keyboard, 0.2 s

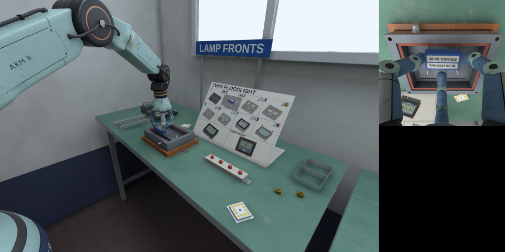R -128 358 779, 1 100 0, -20 0 98, 44, tips 0 -37 147, 33 22 147, -12 7 140. Base. Camera 450, 0 41 91, 100 1 0

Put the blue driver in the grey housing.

> a1 w1 x15
